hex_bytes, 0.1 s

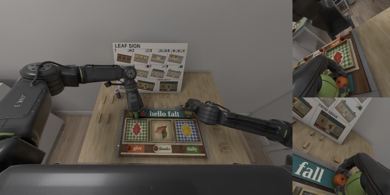R 229 559 277, -1 100 0, 20 0 98, 22, tips 12 27 124, 24 63 125, 6 66 125, -10 43 56, -22 42 51. L -73 560 280, 0 100 2, -26 -2 97, 20, tips 18 -30 124, 24 -62 124, 5 -67 124, -10 -43 56, -22 -42 51. Base. Head 0 56. Camera 1404, 0 83 56, 100 0 0

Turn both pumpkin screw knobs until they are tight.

800800800800800800EC8815801801800800800800800800800800800800800800800800800800800800F297ED809801800800800800800800800800800800800800800800800800800
